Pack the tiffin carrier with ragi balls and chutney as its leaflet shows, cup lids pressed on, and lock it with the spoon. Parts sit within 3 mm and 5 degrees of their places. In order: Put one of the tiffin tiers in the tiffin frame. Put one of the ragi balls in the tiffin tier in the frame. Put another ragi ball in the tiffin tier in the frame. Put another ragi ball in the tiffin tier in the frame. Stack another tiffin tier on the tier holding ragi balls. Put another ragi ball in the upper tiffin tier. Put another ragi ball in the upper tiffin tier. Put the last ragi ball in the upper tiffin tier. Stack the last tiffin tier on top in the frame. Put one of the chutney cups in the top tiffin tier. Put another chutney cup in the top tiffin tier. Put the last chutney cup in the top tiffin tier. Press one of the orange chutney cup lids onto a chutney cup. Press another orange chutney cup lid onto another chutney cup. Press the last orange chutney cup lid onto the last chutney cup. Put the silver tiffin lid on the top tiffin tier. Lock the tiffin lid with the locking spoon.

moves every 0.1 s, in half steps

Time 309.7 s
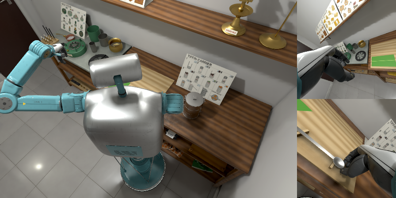C556 R479815444499600500557501582012t515533624i521560625m504560625e532750399 L367676443499599514509514401036t515478624i521428626m504427625e332660356

hold
R506480497t500494500i500506500m500505500e514492508
R505460496501498498500
R478458515500498496500
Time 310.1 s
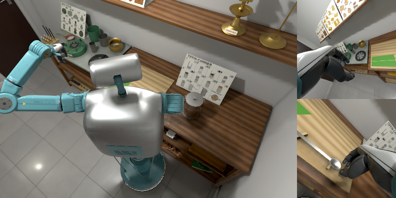C556 R479809444500600500556500583021t515529624i521565625m504565625e534749400 L367676443499599514509514401036t515478624i521428626m504427625e332659356

R444470533500500493500t500498500
R429480542501502491500
R434488538500500493500
R461494524500500496500
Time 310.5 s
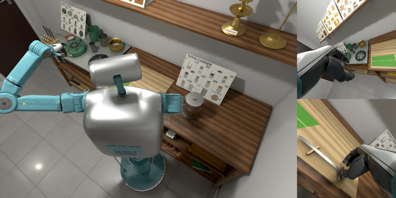C556 R466806452505600500556497583023t515528624i522566625m504565625e519747405 L367676443499599514509514401036t515478624i521428626m504427625e332659356

R486496508
R499500502500500500500
R500500500
hold
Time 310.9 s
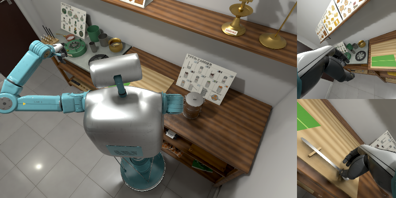C556 R466805453506600500556497582023t515528624i522566625m504565625e516746406 L367676443499599514509514401036t515478624i521428626m504427625e332659356

hold
hold
R502520501
R502538501e490502497
R500542500e489502496
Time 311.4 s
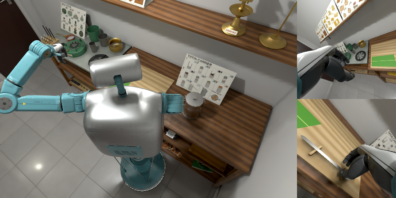C556 R466808453506600500557497582023t515528624i522566625m504565625e515746405 L367676443499599514509514401036t515478624i521428626m504427625e332659356

R498532499e489502496
R498520499
hold
hold
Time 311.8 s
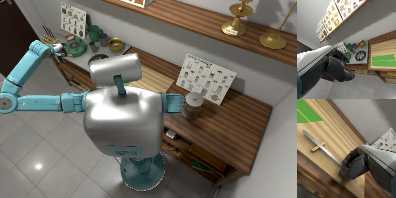C556 R466814453506600500557497582023t515528624i522566625m504565625e514747405 L367676443499599514509514401036t515478624i521428626m504427625e332659356

hold
Rt500506500i500495500m500496500
hold
Ri500495500m500496500
Rt500505500i500495500m500495500
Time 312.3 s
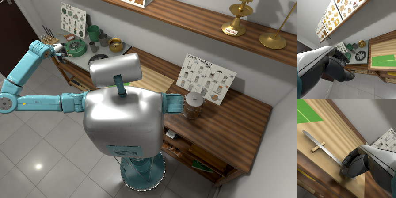C556 R466814453506600500557497582014t515533624i521562625m504562625e514747405 L367676443499599514509514401036t515478624i521428626m504427625e332659356

Rt500504500i500495500
Rt500504500i500495500m500495500
Ri500494500m500495500
Rt500502499i499498499m500500499
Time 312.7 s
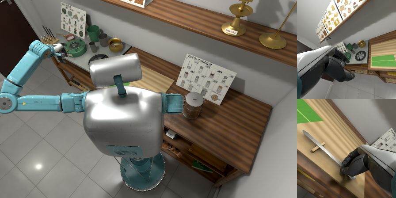C556 R466814453506600500557497582007t515535625i522557626m504557626e514747405 L367676443499599514509514401036t515478624i521428626m504427625e332659356

Rt501508497i499496498m500499499
Rt501515495i499493496m500498498
Rt502517494i499490496m500496498
Rm500495498
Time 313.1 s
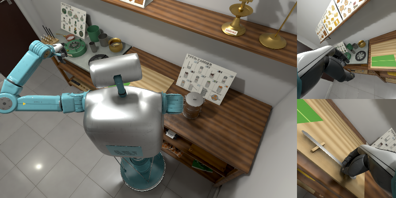C556 R466814453506600500557497582005t515537624i521557625m504558625e514747405 L367676443499599514509514401036t515478624i521428626m504427625e332659356

hold
Rt501514495
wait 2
Rt503514495i500491497
hold
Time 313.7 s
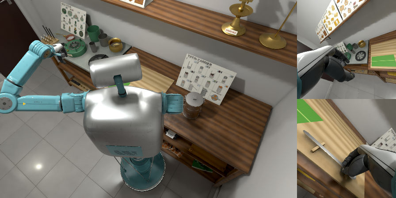C556 R466814453506600500557497582005t515537624i520557625m504557625e514747405 L367676443499599514509514401036t515478624i521428626m504427625e332659356

hold
hold
Rt501514495
hold
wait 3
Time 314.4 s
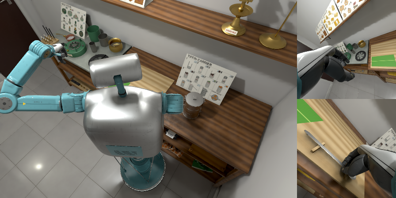C556 R466814453506600500556497582005t516537624i521557625m504557625e514747405 L367676443499599514509514401036t515478624i521428626m504427625e332659356

R502470501
R502438501e521486524
R502420501e526476536
R507418500e525476533
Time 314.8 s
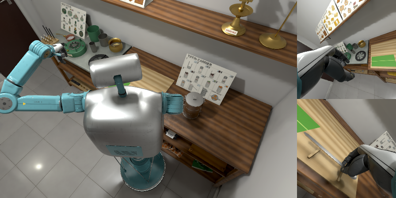C556 R466801453505600500556497583005t516537624i521557626m504557625e518744409 L367676443499599514509514401036t515478624i521428626m504427625e332660356

R528418504500498500500e542480527
R549420507500496500500e560482523
R570424510500494500500e578480517
R583428513500492500500e588474511
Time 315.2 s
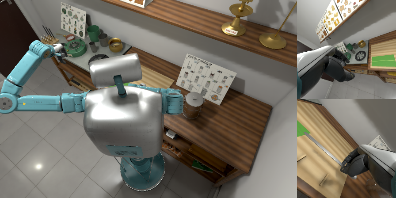C556 R477785454505600501553497584005t516537624i521557626m504557625e530740413 L367676443499599514509514401036t515478624i521428626m504427625e332660356

R589432514500492500500e593468507
R590434512500492500500
R589432514500492500500
R589432514499492502500
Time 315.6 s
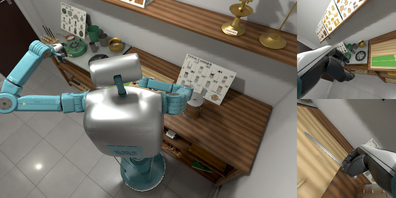C556 R496770457504600502548497588005t516537624i521557626m504557625e549733413 L367676443499599514509514401036t515478624i521428626m504427625e332660356

R589432514499494502500
R589432514500494500500e583448483
R589432514500492500500e582442478
R589432514500492500500e580444470
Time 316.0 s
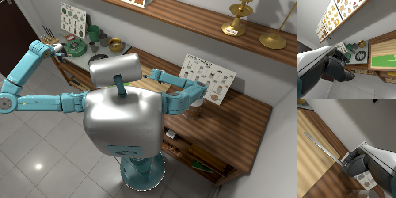C556 R513758460503600502544497590005t516537624i521557626m504557625e567723409 L367676443499599514509514401036t515478624i521428626m504427625e332660356

R591434511500492500500e576444461
R592436509502492501500
R595438507501492503500
R597444503499492502500
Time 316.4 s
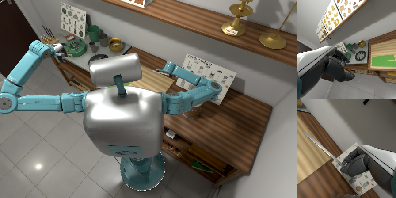C556 R535743462502600502538497593005t516537624i521557626m504557625e583711399 L367676443499599514509514401036t515478624i521428626m504427625e332660356

R600450498500492500500
R603456493502492501500
R605462487502492501500
R608470481502492501500
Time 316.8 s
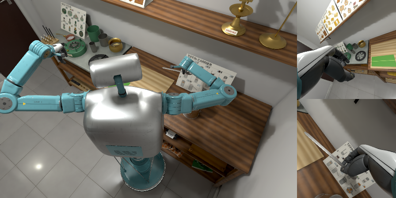C556 R553735460501600503533497594005t516537624i521557626m504557625e594698381 L367676443499599514509514401036t515478624i521428626m504427625e332660356

R607482474499492502500
R608492470499492502500
R605502461502492501500
R602512455502494501500e496430415
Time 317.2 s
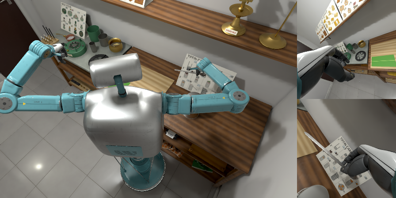C556 R578733452500600503526497596005t516537624i521557626m504557625e598682361 L367676443499599514509514401036t515478624i521428626m504427625e332660356

R596524449501494503500e489440427
R591534446501494503500
R587544442500494500500
R582548441500496500500
